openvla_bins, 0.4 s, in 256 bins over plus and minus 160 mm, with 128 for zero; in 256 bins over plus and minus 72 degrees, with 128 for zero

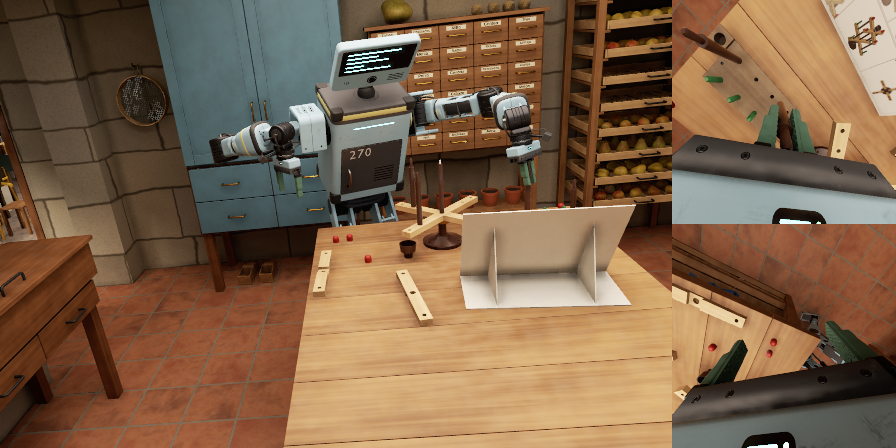R -163 -120 1842, 11 93 36, -60 -23 77, 110. L 632 -142 1676, 25 95 17, -82 30 -48, 17. Base. Camera 1567, -11 -93 -36

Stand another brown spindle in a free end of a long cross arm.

128 128 128 128 128 128 255 37 119 111 131 153 139 1 128 128 128
